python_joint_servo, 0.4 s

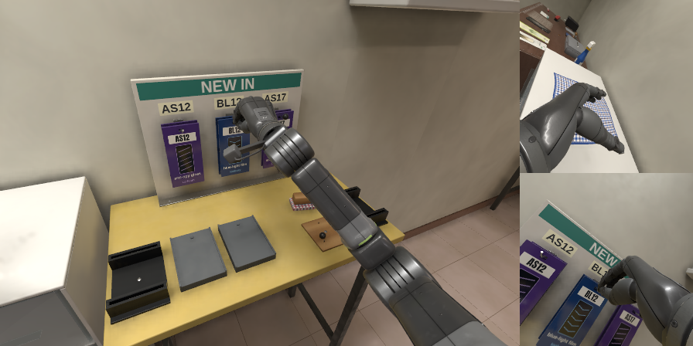R joints 54 32 -26 99 4 -47 38, 690 -246 252, 83 0 -56, 56 0 83, 0, tips 16 44 123, 24 51 125, 6 46 122, -10 42 59, -22 41 53. L joints 51 41 -39 117 -17 -96 146, 590 319 222, 98 -1 -17, -1 -100 1, 96, tips 15 12 123, 21 -105 124, 4 -106 126, -13 -107 122, -28 -105 102. Torso joints 235. Base. Head -24 29. Camera 117 -36 502, 75 -36 -55, -40 -91 4
right.servo_j([0.951, 0.559, -0.455, 1.728, 0.066, -0.817, 0.658])
right.gripper.move(0.000)
right.move_thumb(0.016, 0.044, 0.123)
right.move_index(0.024, 0.051, 0.125)
right.move_middle(0.006, 0.046, 0.122)
right.move_ring(-0.010, 0.042, 0.059)
right.move_little(-0.022, 0.041, 0.053)
left.servo_j([0.895, 0.711, -0.683, 2.044, -0.295, -1.681, 2.551])
left.gripper.move(0.096)
left.move_thumb(0.015, 0.012, 0.123)
left.move_index(0.021, -0.105, 0.124)
left.move_middle(0.004, -0.106, 0.126)
left.move_ring(-0.013, -0.107, 0.122)
left.move_little(-0.028, -0.105, 0.102)
torso.move(0.235)
base.move(0.000, 0.000, 0.000)
head.move(-0.419, 0.501)

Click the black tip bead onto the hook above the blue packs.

right.servo_j([0.956, 0.563, -0.456, 1.736, 0.079, -0.838, 0.653])
right.move_thumb(0.015, 0.042, 0.123)
right.move_index(0.024, 0.053, 0.125)
right.move_middle(0.006, 0.053, 0.125)
right.move_ring(-0.010, 0.041, 0.061)
right.move_little(-0.021, 0.040, 0.056)
left.servo_j([0.898, 0.709, -0.683, 2.040, -0.294, -1.680, 2.549])
left.move_index(0.021, -0.106, 0.124)
